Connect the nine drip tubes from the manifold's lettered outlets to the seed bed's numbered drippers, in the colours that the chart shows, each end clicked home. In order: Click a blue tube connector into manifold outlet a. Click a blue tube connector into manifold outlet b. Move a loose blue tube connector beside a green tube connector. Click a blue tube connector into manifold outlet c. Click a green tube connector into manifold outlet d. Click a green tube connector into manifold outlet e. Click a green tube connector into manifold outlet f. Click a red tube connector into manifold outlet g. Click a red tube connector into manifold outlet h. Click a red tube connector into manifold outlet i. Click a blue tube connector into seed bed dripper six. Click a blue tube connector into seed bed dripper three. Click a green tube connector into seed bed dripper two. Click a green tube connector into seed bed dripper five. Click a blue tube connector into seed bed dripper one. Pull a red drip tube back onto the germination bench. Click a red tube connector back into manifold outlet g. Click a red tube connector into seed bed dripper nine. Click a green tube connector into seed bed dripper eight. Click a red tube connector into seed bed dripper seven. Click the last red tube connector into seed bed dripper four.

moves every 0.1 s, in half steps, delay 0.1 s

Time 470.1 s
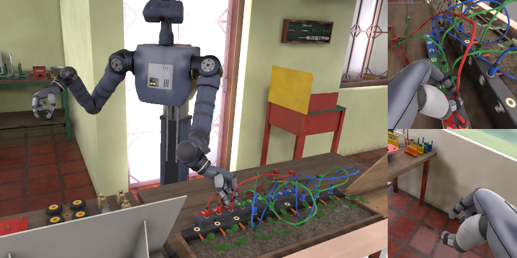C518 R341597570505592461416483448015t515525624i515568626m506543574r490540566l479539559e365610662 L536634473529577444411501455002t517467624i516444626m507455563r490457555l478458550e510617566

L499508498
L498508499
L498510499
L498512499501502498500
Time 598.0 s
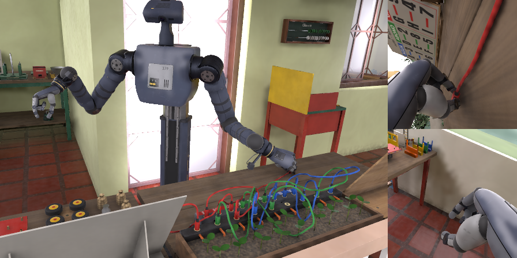C518 R341597569505592461416483448015t515525624i515568626m506543574r490540566l479539559e365610662 L612646560557568546432508573001t512465624i516442627m507455563r490457557l478458551e550617633

L493412483495514505500t502492498i501509497e535482499
L493404475496512507500t502490497i501509497m500500501r500500501l501500501
L495406464494508510500
L496412455492504510500
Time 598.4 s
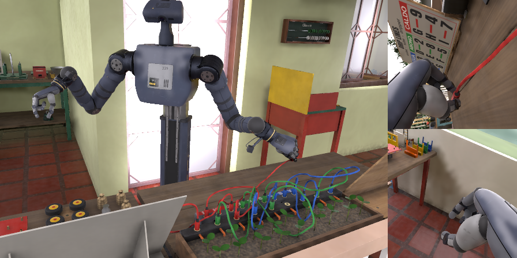C518 R341597570505592461416483448015t515525624i515568626m506543574r490540566l479539559e365610662 L611628556559572538439508579002t512466624i516442627m507455563r490457556l478458551e557614633

L500416444491502513500m500500501
L502420435491502515500e550488406
L502426429490502515500e546480401
L501434425488502516500e538478401
